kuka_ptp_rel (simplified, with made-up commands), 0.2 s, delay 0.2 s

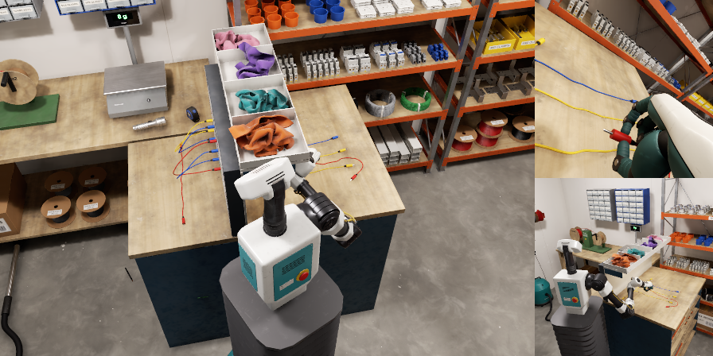R joints 4 31 102 -13 -71 56, 470 -492 90, 19 -23 -95, 64 -70 30, 0, tips 18 36 105, 21 57 108, 7 45 62, -10 43 56, -22 41 51. Torso joints 408. Base. Camera -753 479 1691, 58 -36 -73, -56 -83 -3

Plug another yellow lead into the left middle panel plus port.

PTP_REL {A1 -1.29, A2 -5.19, A3 1.68, A4 -0.33, A5 -1.48, A6 -2.59}
GRIP(0.0)
